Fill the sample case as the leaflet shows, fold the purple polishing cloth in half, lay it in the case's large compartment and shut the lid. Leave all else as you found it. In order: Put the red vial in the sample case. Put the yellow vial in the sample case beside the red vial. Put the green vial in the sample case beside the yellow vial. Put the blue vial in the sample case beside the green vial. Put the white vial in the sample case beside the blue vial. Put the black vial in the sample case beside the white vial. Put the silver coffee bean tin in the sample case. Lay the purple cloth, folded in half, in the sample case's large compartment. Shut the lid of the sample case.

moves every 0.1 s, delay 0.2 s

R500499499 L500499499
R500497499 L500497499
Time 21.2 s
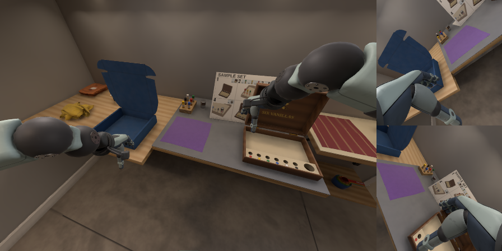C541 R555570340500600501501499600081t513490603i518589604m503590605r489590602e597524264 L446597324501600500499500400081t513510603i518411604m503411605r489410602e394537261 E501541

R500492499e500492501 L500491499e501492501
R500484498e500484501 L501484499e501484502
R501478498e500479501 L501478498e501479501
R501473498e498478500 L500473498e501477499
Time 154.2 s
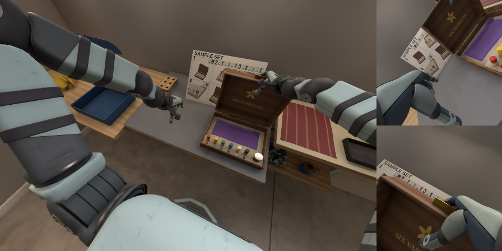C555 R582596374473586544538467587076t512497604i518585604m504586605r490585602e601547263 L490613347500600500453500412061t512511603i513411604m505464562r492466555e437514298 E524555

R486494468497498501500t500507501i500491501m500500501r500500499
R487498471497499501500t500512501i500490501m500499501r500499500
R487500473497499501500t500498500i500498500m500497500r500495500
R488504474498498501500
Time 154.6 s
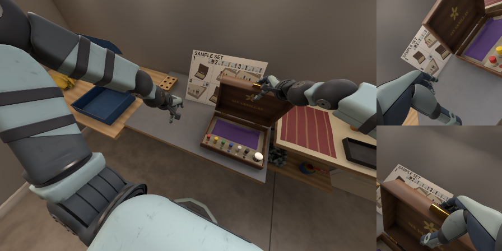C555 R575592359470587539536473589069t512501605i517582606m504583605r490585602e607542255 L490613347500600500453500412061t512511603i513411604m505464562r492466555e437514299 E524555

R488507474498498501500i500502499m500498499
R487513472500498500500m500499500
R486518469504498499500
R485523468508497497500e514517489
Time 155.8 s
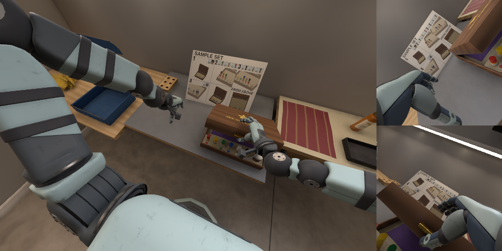C555 R558616325475580555524450583070t512498604i518579605m504580605r490580602e621564242 L490613348500600500453500412061t512511603i513411604m505464562r492466555e437514299 E524555

R496527488511499495500t501503501
R496527490510500495500e487548499
R497525492509500495500e488539496
R498522493508499496500t499504501
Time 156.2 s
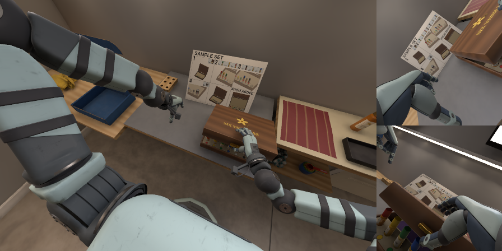C555 R556628320478573565518438576070t513497604i518579605m504580605r490580602e619590241 L490613348500600500453500412061t512511603i513411604m505464562r492466555e437514299 E524555

R498519495507499497500t498505500
R498515498506499497500
R498512498504499498500t498505500e494514495
R499511498503499498500t498505501e496512492
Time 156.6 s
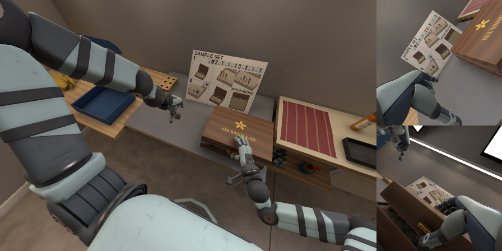C555 R555638317482566573513428569070t514497605i518579605m504580605r490580602e615604240 L490613348500600500453500412061t512511603i513411604m505464562r492466555e437514299 E524555

R500508499503500499500t498505501e497509495
hold
R499500499500500500500
Rt499501500
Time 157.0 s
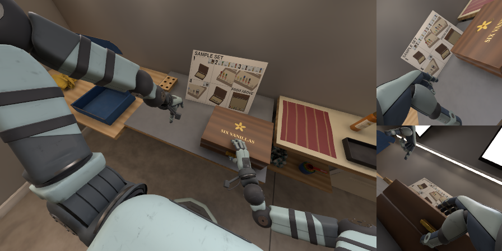C555 R554643317483563576511424565066t512501605i518579605m504580605r490580602e612610237 L490613348500600500453500412061t512511603i513411604m505464562r492466555e437514299 E524555

Rt499500500
hold
Rt500499500
R500500501t500499500
Rt500498500
R500500500t501499500
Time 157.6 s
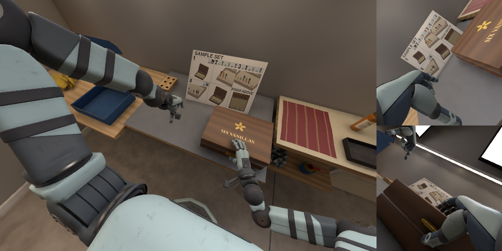C555 R554643317483563576511425565066t512501605i518579605m504580605r490580602e612610237 L490613348500600500453500412061t512511603i513411604m505464562r492466555e437514299 E524555

hold
hold
R496497492t500500499e500504492
R494493485e501507485
R496484483498500501500e505500486
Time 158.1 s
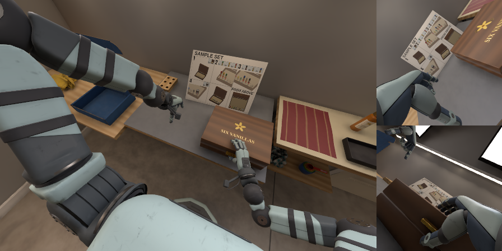C555 R554643316483563576511425565068t512499605i518579605m504580605r490580602e612610236 L490613348500600500453500412061t512511603i513411604m505464562r492466555e437514299 E524555

R501475486495501503500
R509465493492501504500t500500501
R516460499489501506500
R518465502489501506500
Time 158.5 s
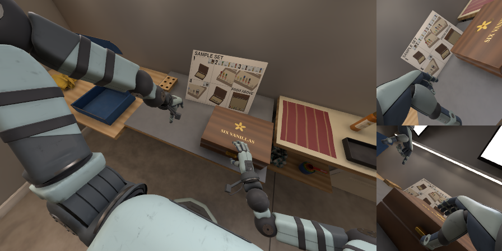C555 R554635311482567572513429569068t512499604i518579605m504580605r490580602e615609232 L490613348500600500453500412061t512511603i513411604m505464562r492466555e437514299 E524555

R518473504490501505500
R518477505491501505500
R517478505491502505500
R517480505491502504500
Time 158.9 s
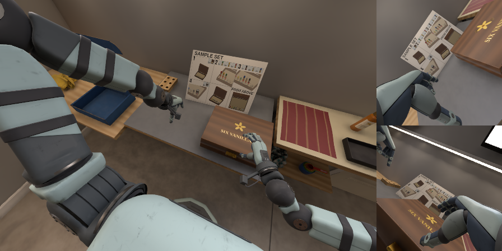C555 R562621312477575562520441579068t512499605i518579605m504580605r490580602e624589227 L490613348500600500453500412061t512511603i513411604m505464562r492466555e437514299 E524555

R518481505491501504500
R517482505491501504500
R515484504492502504500
R509490502494502502500
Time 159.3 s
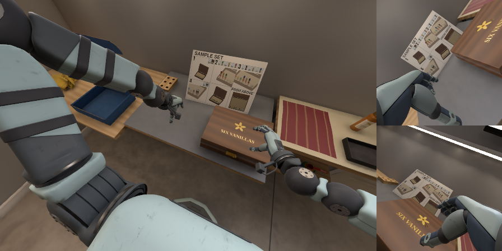C555 R569612315473581553525453585068t512499605i518579605m504580605r490580602e627568220 L490613348500600500453500412061t512511603i513411604m505464562r492466555e437514299 E524555

R503496500
R500499499
hold
hold
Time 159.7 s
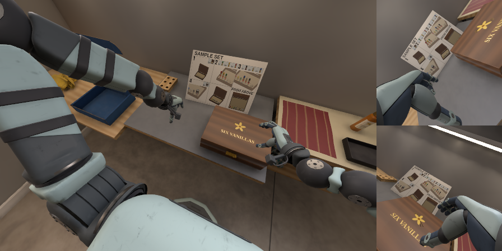C555 R573609315472584548528460587068t512499605i518579605m504580605r490580602e626561219 L490613348500600500453500412061t512511603i513411604m505464562r492466555e437514299 E524555

hold
hold
R498500499
hold
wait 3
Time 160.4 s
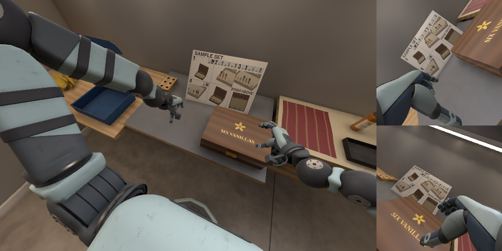C555 R573609315472584547528460587068t512499605i518579605m504580605r490580602e626561220 L490613348500600500453500412061t512511603i513411604m505464562r492466555e437514299 E524555

hold
hold
hold
hold
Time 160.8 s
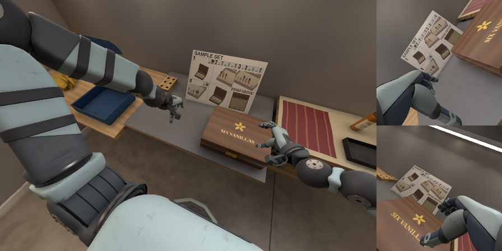C555 R573609315472584547528460587068t512499605i518579605m504580605r490580602e626561220 L490613348500600500453500412061t512511603i513411604m505464562r492466555e437514299 E524555

hold
hold
hold
hold
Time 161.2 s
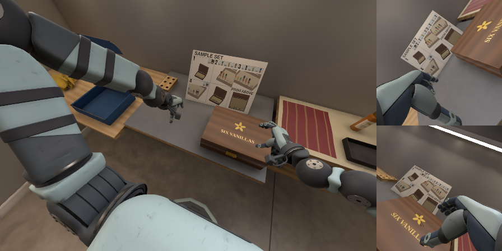C555 R573609315472584547528460587068t512499605i518579605m504580605r490580602e626561220 L490613348500600500453500412061t512511603i513411604m505464562r492466555e437514299 E524555

done
